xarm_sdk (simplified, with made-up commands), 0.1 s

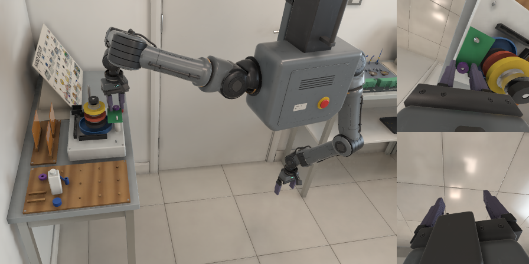R 170 -271 378, 0 0 -100, 11 -99 0, 94. L 363 553 932, 0 0 -100, -6 100 0, 35. Base. Camera -875 790 1777, 71 -35 -61, -39 -92 8
right.set_servo_cartesian([169.7, -270.6, 378.3, 179.9, -0.1, 6.6])
right.set_gripper_position(850)
left.set_servo_cartesian([362.7, 553.4, 932.0, 179.9, 0.0, -176.6])
left.set_gripper_position(314)
base.move(0.0, 0.0, 0.0)

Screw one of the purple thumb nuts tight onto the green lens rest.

right.set_servo_cartesian([169.8, -270.5, 378.3, 179.9, -0.1, 6.6])
left.set_servo_cartesian([362.7, 553.3, 932.0, 179.8, 0.0, -176.7])
left.set_gripper_position(0)
base.move(0.1, 0.0, 0.0)
